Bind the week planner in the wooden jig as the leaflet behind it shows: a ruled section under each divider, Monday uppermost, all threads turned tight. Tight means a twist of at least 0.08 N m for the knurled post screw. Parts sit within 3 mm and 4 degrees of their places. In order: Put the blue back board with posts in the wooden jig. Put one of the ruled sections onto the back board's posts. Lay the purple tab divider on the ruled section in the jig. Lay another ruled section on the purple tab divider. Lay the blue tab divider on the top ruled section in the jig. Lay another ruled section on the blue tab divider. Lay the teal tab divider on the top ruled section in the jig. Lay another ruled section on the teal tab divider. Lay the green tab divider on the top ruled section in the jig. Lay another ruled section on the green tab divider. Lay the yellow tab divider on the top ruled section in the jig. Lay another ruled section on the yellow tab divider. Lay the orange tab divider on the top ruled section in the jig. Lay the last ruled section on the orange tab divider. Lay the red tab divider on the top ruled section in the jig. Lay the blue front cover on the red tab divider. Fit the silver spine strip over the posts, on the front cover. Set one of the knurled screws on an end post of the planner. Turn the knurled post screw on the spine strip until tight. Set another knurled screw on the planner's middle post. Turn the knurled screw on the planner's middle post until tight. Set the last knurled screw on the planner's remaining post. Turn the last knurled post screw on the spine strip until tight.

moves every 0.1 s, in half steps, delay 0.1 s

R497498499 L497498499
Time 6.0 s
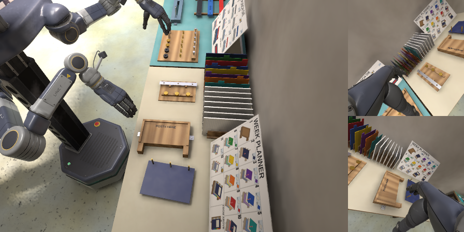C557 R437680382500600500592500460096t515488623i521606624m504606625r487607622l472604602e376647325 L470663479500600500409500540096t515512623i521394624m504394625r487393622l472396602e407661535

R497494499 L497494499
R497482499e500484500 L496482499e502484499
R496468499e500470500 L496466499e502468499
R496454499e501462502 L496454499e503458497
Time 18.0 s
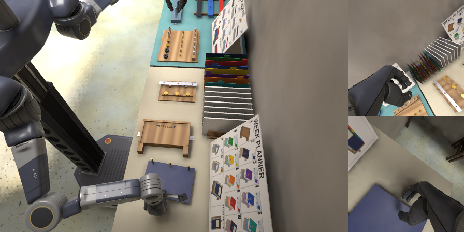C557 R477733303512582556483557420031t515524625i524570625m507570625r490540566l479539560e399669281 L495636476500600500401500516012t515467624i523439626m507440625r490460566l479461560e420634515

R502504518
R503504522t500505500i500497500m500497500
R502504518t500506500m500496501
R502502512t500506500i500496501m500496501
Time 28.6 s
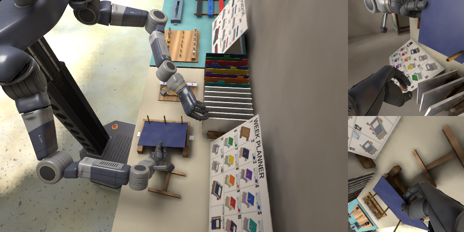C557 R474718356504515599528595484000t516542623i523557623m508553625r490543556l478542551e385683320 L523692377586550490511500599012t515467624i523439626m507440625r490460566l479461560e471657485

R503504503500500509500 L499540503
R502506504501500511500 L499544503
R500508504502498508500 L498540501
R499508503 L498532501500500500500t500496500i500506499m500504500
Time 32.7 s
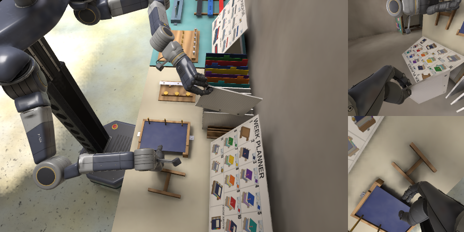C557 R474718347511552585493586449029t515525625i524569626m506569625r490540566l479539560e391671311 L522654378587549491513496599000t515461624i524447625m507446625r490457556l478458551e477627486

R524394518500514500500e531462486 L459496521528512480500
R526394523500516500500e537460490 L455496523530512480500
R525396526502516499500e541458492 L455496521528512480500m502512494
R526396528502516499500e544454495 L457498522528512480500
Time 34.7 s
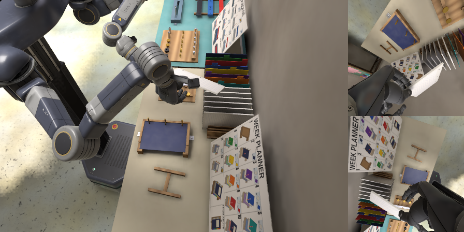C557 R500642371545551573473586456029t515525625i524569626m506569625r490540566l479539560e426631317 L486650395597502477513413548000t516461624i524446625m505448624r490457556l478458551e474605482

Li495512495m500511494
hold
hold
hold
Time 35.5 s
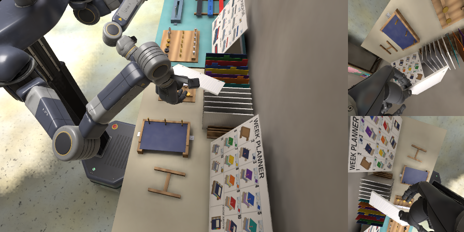C557 R500642372545551573473586456029t515525625i524569626m506569625r490540566l479539560e426631317 L486650395597501477513414549000t516462624i525448625m508447624r490457556l478458551e474605482

L498498501
Li496513494
R501502506501500502500
R505508511502498504500
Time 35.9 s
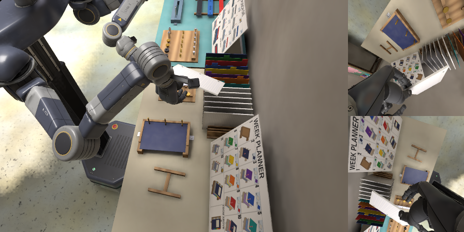C557 R500642371545551573473586456029t515525625i524569626m506569625r490540566l479539560e426631317 L486650395597502477513414549000t516462624i525448625m508447624r490457556l478458551e474606482

R511516519505494506500t500506500i500495500m500495500
R519526531507490510500
R521530536507490510500
R519526536505494506500t501505498i500497499m500498499
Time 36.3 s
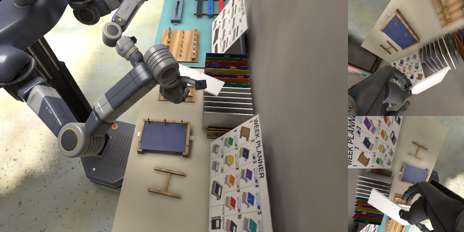C557 R503646376539551577471586458021t515529625i524565626m506565625r490540566l479539560e430632321 L486650395597501477513414549000t516462624i525448625m508447624r490457556l478458551e474606482

R514520531503498503500t500503500i500496500m500497500
R506512523t500503500i500495500m500496500e510498513
R501506513m500496501 Lt501469485
R500502504t500504500i500495500m500496500
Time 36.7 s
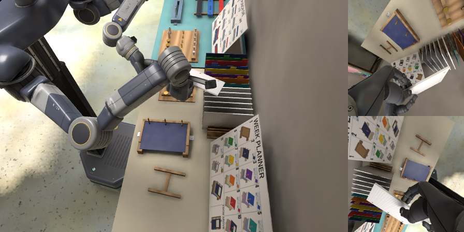C557 R507651382535550579469586460013t515533624i524561625m506562625r490540566l479539560e433634325 L486650395597502477513414549000t516462624i525448625m508447624r490457556l478458551e474605482

R499500503t500504500i500495500m500495500
Rt500504500i500495500m500495500
Rt500504500i500494500m500495500
Rt500501500i500499500m500495500
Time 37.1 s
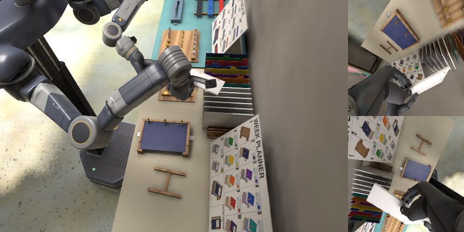C557 R507651383535550579469586460004t515537624i524555626m506556625r490540566l479539560e433633326 L486650395597501477513414549000t516462624i526448625m508447624r490457556l478458551e474605481

Rt500505499i499497499m500498499
Rt501513495i498494497m500496497r500500498l500501498
Rt502521492i498490496m499492495r500500497l501500497 Lt502469485
Rt502521491i498490495m499491495r500500497l501501497
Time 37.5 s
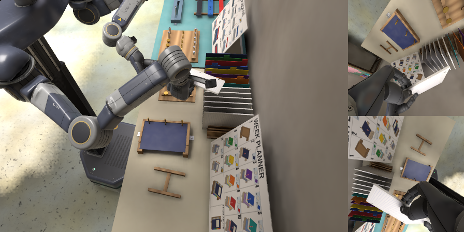C557 R507651383535550579469586460001t515538625i524554626m506554625r490540565l478539559e433633326 L486650395597501477513414549000t516462624i526448625m508447624r490457556l478458551e474605481

Rt502520492i497489495m499490495r500500497l501501497
Rr500500497
Rr500500497l500500498
Rr500500497l500500498 Lt501484494i497506497m498505497
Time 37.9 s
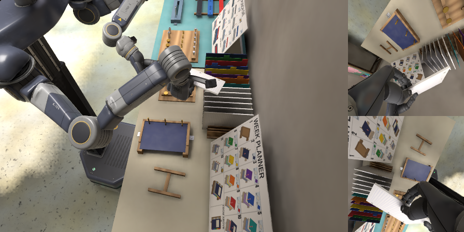C557 R507651383535550579469586460000t515539624i524554625m506554625r490540561l479540555e433633326 L486650395597501477513414549000t516462624i526448625m508447624r490457556l478458551e474605481

Lt500499500i500501500m500501500
Rr500501497l500501498 L496498502t500501500i500499500m500499500
Lt500502500i501498500m501497500
Lt500502500i500496500m501496500
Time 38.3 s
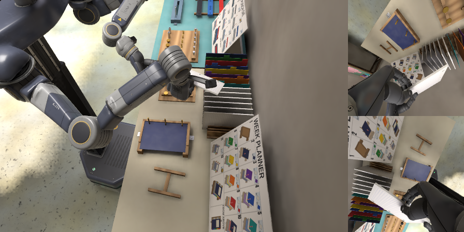C557 R507651383535550579469586459000t515539624i523554625m506554625r490540558l479540553e433633326 L486650395597501477513414549003t516465625i526447625m508447625r490457556l478458551e474605481

Rr499501499l500501499 Lt499505499i501492500m500493500r500501502l500501501
Li499493500m499494501r500502504l500500503
Lt499502500i498495500m498496501r500501503l500501504
Ri498489496r500502499 Lt499499500i498499500r500501506
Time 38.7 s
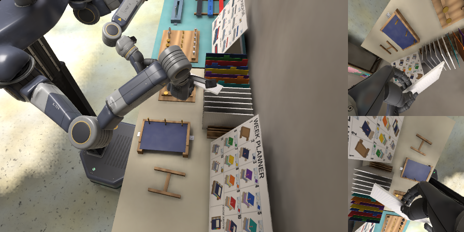C557 R507651383535550579469586459000t515539624i523554625m506554625r490541556l478542551e433633326 L486650395597501477513414549014t516469624i526440625m508440625r490458558l478459553e474605481

Ll501502504
L494500501r500501505
R496498500 L486500504r500500502l501501503
R494500487 L473498508r500500502
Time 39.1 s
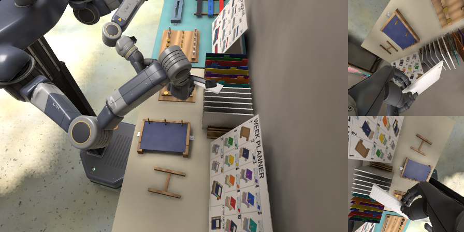C557 R507651383535550579469586459000t515538624i524553625m506554625r490543556l478542551e433633326 L485650395597501477513414549014t515468624i524439625m507439625r490460564l478461558e474605481

R489504467502498499500 L458496513499500503500
R480510443505496497500 L461496520494498507500
R472520420508494494500 L486496526491494513500
R463536409514492491500e437546445 L512498532485490520500
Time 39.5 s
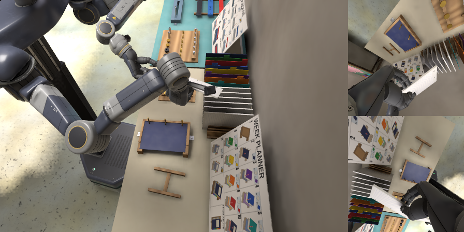C557 R505652376534548581470587460000t515538624i524553625m506554625r490543556l478542551e430636322 L479650398597503477515415550014t515468624i524439625m507439625r490460566l479461559e474605481

R454548413517488490500 L535500537480488524500
R447558423520486486500 L548504542479486527500
R445568433524484485500 L552506542477486526500
R443576443524482485500 L552510542477486526500t500498500m499501500
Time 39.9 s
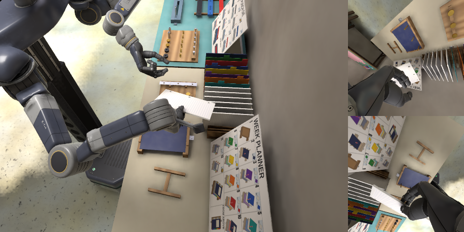C557 R496662357531535588480593469000t515538624i524553625m506554625r490543556l478542551e414649311 L485651406597518484524426562014t515468624i524439625m507439625r490460566l479461559e471612498

R441582452526482484500 L553512544477484526500t501492498i499503499m499504498r500500498l500500499e463542578
R443588462526482484500 L553516544476484524500t500497499i499501500m500502499r500500499l500500501
R446594474525482486500 L553520544476484524500t501493498i499503499m500503499r500500498l500500499
R452598491523484487500e458554524 L556524545476484524500t500502501i500499501m500499501r500500501l501500501
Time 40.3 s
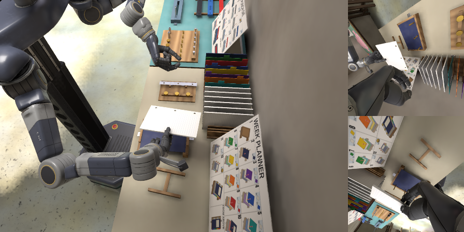C557 R483679347522514597495599487000t515538624i524553625m506554625r490543556l478542551e399667311 L497654415593535491529443577007t516463623i523440625m506441624r490460565l478461559e463621515

R462600509518486487500 L557528547475484522500t500496499i500501500m500501500r500500499l501500499
R473592519513490490500 L557534548474484521500t500492498i500504499m500504499r500500497l501500497
R483580525508494494500 L558538550474484521500t499504501i501500500m500499501r500500501l500500501
R491558524t503521491m500492496 L560544549473484519500l500500502
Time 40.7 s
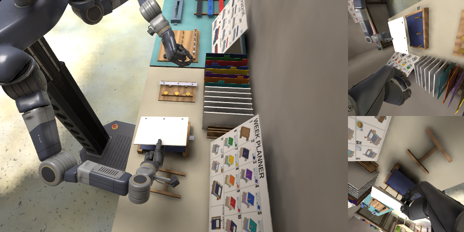C557 R475700347512498599505600501000t515538624i524553625m506554625r490543556l478542551e391678317 L509661425587549494527464590001t516459622i523442625m506443624r490460564l479461558e455633525

R497532517 L560554549472484515500r500500502l500500502e463558519
R499514507500500500500 L557564548472484511500r500500501
L552574546474486505500
L542580538479488497500
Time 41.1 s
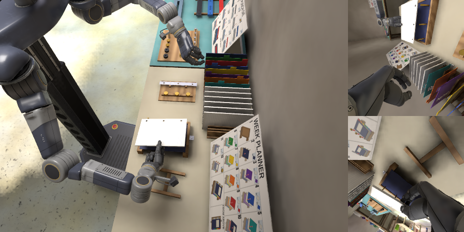C557 R474709351511496599506600503000t515538624i524553625m506554625r490543556l478542551e390682321 L523673436581558493518487597010t515466624i524441625m506441625r490460566l479461559e447646529

L528582527483492488500
L514566516489496485500
L506538508495498489500
L499514503
